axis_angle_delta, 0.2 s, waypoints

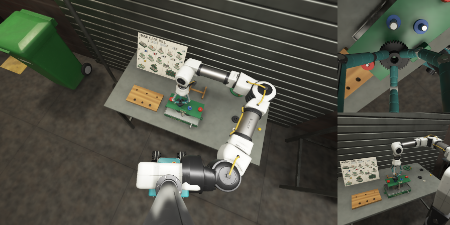R 481 -70 219, 0 0 -100, -100 3 0, 21, tips 0 -15 199, 15 9 199, -15 9 199. Base. Camera 36 -5 1149, 36 1 -93, 3 -100 0

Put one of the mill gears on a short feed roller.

position: 0.0 0.0 -0.7; rotation: 0.99 0.13 -0.07 0.4; gripper: 0.6; thumb: 0.0 1.4 -0.5; index: -2.1 -1.0 -0.8; middle: 2.1 -1.2 -0.9
base: 0.0 0.0 0.0
